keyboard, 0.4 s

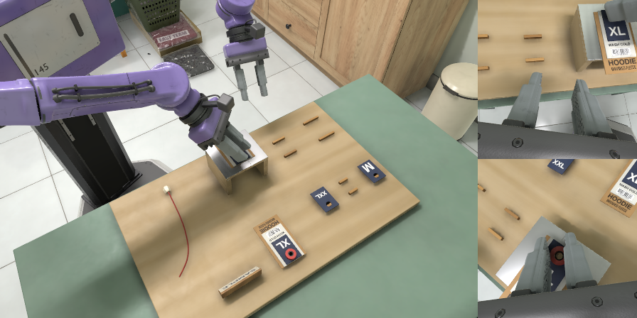R -24 610 473, 62 77 -16, -24 -1 -97, 20. L 8 594 634, 18 77 -62, -96 0 -28, 37. Camera 1568, -4 80 59, 100 5 0

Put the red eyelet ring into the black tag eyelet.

R> x10
